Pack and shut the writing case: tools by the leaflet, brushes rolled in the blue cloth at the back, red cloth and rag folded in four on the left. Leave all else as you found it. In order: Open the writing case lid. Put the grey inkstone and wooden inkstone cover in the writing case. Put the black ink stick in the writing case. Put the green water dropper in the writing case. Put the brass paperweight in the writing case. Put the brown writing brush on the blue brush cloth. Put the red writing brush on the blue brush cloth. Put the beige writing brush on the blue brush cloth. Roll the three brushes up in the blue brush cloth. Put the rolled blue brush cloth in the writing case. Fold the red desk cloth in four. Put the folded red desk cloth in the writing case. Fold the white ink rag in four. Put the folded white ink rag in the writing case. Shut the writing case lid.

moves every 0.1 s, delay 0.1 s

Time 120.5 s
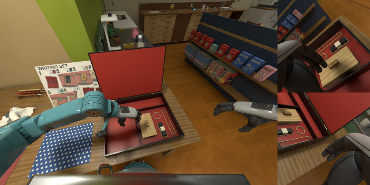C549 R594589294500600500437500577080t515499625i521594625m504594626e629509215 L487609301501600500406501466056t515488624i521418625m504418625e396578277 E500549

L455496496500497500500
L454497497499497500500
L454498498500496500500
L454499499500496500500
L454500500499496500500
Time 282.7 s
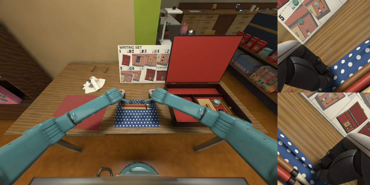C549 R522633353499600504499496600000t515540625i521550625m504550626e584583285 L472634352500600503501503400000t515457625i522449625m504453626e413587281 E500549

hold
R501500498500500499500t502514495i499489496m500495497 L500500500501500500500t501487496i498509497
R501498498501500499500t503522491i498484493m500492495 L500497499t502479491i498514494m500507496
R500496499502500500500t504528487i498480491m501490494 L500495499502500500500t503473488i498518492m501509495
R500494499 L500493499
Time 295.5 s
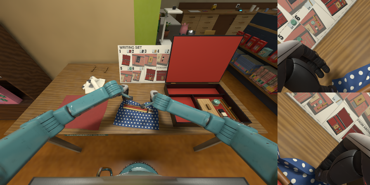C549 R523627346500599514503486599000t511540625i518545624m504549626e588586281 L477624354501600504486504401028t515475624i521432625m504432625e413581286 E500549

hold
hold
hold
hold
hold
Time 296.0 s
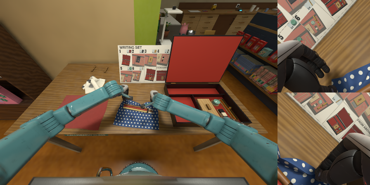C549 R523627346500599514503486599000t511540625i518545624m504549626e588586281 L477624354501600504486504401028t515475624i521432625m504432625e413582286 E500549

hold
hold
hold
hold
hold
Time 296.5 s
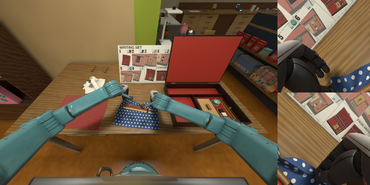C549 R523627346500599514503486599000t511540625i518545624m504549626e588586281 L477624354501600504486504401028t515475624i521432625m504432625e413582286 E500549

hold
hold
hold
hold
hold
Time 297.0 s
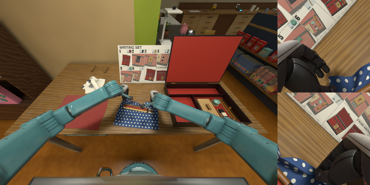C549 R523627346500599514503486599000t511540625i518545624m504549626e588586281 L477624354501600504486504401028t515475624i521432625m504432625e413581286 E500549

hold
hold
hold
hold
hold
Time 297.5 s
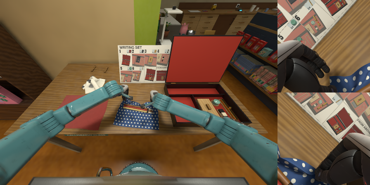C549 R523627346500599514503486599000t511540625i518545624m504549626e588586281 L477624354501600504486504401028t515475624i521432625m504432625e413582286 E500549

hold
hold
hold
hold
hold
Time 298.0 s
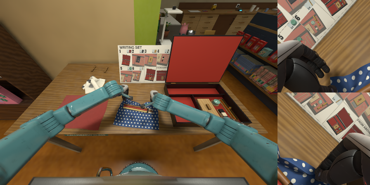C549 R523627346500599514503486599000t511540625i518545624m504549626e588586281 L477624354501600504486504401028t515475624i521432625m504432625e413582286 E500549

hold
hold
hold
hold
hold
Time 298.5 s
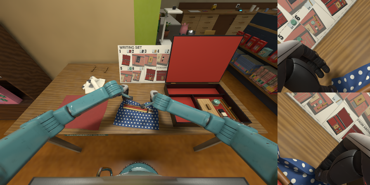C549 R523627346500599514503486599000t511540625i518545624m504549626e588586281 L477624354501600504486504401028t515475624i521432625m504432625e413582286 E500549

hold
hold
hold
hold
hold
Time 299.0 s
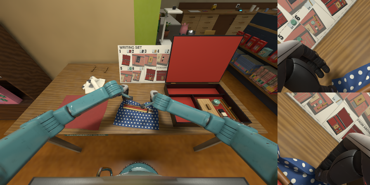C549 R523627346500599514503486599000t511540625i518545624m504549626e588586281 L477624354501600504486504401028t515475624i521432625m504432625e413582286 E500549

hold
hold
hold
hold
hold
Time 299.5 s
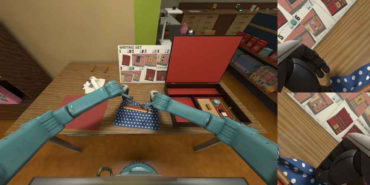C549 R523627346500599514503486599000t511540625i518545624m504549626e588586281 L477624354501600504486504401028t515475624i521432625m504432625e413582286 E500549

hold
hold
hold
hold
hold
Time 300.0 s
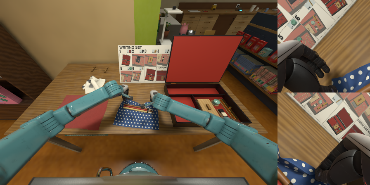C549 R523627346500599514503486599000t511540625i518545624m504549626e588586281 L477624354501600504486504401028t515475624i521432625m504432625e413582286 E500549

Lt501501500i500499500m501501500
L500501500500504500500t501500500i501500500
L501502500500508500500t501495499i500503499m500502499
L501505500500511500500t500500501i500499500m499500500
L501508501500513500500t500496500i500502500m500502500
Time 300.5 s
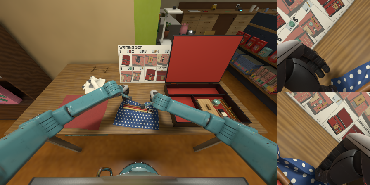C549 R523627346500599514503486599000t511540625i518545624m504549626e588586281 L477624354501600504481504402026t515474624i521433625m504433625e412581286 E500549

L501510500500513500500t500491498i500506499m500504499
L501511500500511500500t500499500i500499500m501500500
L500511500500509500500i500499501
L500511500500506500500m500498501
L500511500500503500500
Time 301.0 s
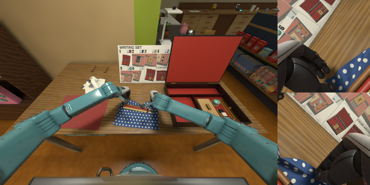C549 R523627346500599514503486599000t511540625i518545624m504549626e588586281 L478629354501600504461504408021t515470624i521434625m504434625e410580285 E500549

L500510500
L500508500t500501500
L500506500
hold
hold
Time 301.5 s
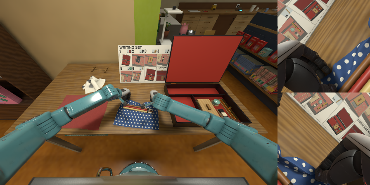C549 R523627346500599514503486599000t511540625i518545624m504549626e588586281 L478634354502600504458504409024t515473624i521434626m504434625e410582284 E500549

hold
Lt500498501i500504500m500503500
Lt500496500i500506500m500505500
Lt500495500i500506500m500505500
Lt500494500i500506500m500505500
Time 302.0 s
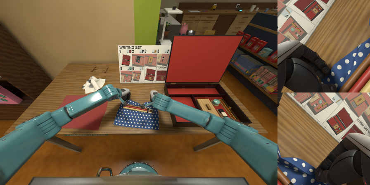C549 R523627346500599514503486599000t511540625i518545624m504549626e588586281 L478634354502600504458504409020t515472625i521437626m504436625e410582285 E500549

Li500506500m500505500
Lt500494500i500506500m500505500
Lt500493500i500507500m500505500
Lt500493499i500507499m500505499
Lt500492499i500508498m500506500
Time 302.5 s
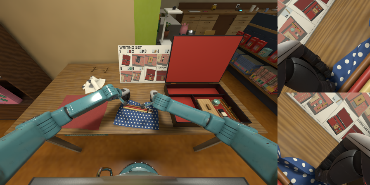C549 R523627346500599514503486599000t511540625i518545624m504549626e588586281 L478634354502600503458504409007t515467625i521445626m504444626e410582285 E500549

Lt500492499m500505500
Lm500505500
Lt500492499m500505500
Lt500492499
hold
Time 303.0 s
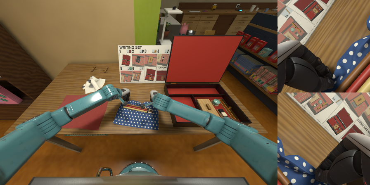C549 R523627346500599514503486599000t511540625i518545624m504549626e588586281 L478634354502600504458504409000t515462625i522450626m504452625e410582285 E500549

Lt501492498m500502499
Lt501488496i499508497m500503498
Lt501487495i498509497m500504498
hold
hold
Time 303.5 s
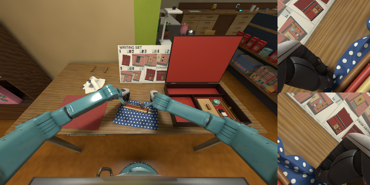C549 R523627346500599514503486599000t511540625i518545624m504549626e588586281 L478634354502600504458504409000t514459625i522449626m504454625e410582285 E500549

hold
hold
hold
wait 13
L499501500500499500500t503486495i499510496
L498500500500497500500t503485495i499511496m501503498
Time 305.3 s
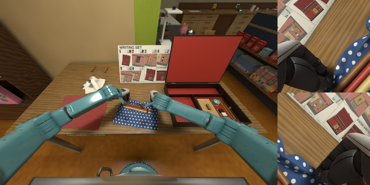C549 R523627346500599514503486599000t511540625i518545624m504549626e588586281 L478634354502600504458504409000t513459625i521450626m503454625e410582284 E500549

L498498499500496500500t503484495
L498495499501495500500
L498494500501494499500
L498494500501494500500t503485494e499499501
L499494500501495500500
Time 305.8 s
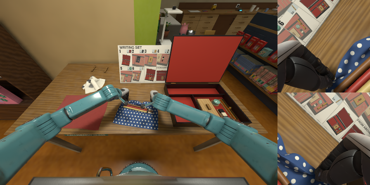C549 R523627346500599514503486599000t511540625i518545624m504549626e588586281 L477632354502600504466505406000t513458625i521449626m504453625e410582284 E500549

L498494500501495500500
L498495500501494499500
L498495500501494500500
L499496500501496500500
L499497500500497500500
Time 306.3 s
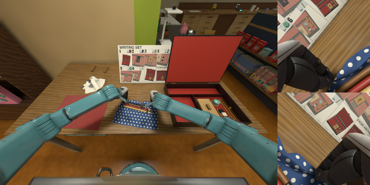C549 R523627346500599514503486599000t511540625i518545624m504549626e588586281 L476629354501600507476507403000t513458625i521450626m504453625e410582283 E500549

hold
hold
hold
hold
R500501502 L499500500500499500500
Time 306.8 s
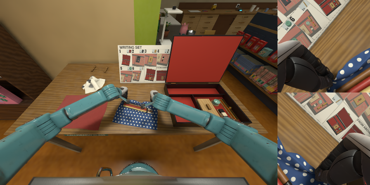C549 R523627346500599514503486599000t511540625i518545624m504549626e588586281 L476628354502600506478507403000t513458625i521450626m504453625e410583283 E500549

R500502504 L498500501500498500500
R500502506499500500500e499496505 L496501501500497500500
R500502507498499500500 L495501502500497500500
R500502508 L495501502500497500500
R500503509498500500500 L496501503500496500500
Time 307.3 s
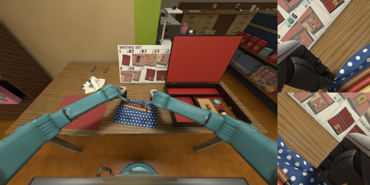C549 R523628348500599512503488599000t511540625i518545624m504549626e587584282 L474629354501600507482507402000t513458625i521450626m504453625e410583283 E500549

R499502509498500500500 L496502504500496500500
R500502509 L496502504500496500500
R500502509499499500500 L496501504500496500500
R500501509499499500500 L497500504500496500500
R500501509499499500500 L497501505500497500500
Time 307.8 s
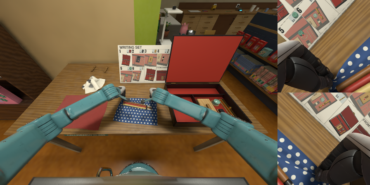C549 R523629353500600509502491600000t511540625i518545624m504549626e585583284 L472629356501600507489507401000t513458625i521450626m504453625e411583283 E500549

R499501509499499500500 L497501506500497500500
R499501509 L497501506
R499501509499499500500 L498500505500498500500
R499501509 L498500505500498500500
R499501509 L498500506500498500500
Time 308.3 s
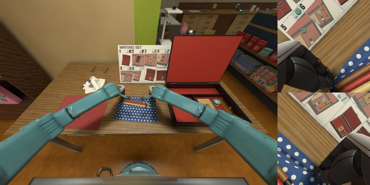C549 R523630358500600507500493600000t511540625i518545624m504549626e583582286 L471630359501600506493506400000t513458625i521450626m504453625e412583284 E500549

R499501509500499500500 L498500506500498500500
R499500509 L499500506500498500500
R499500509499499500500 L499501506500498500500
R499501509499499500500 L498500506500498500500
R499501509 L498500506
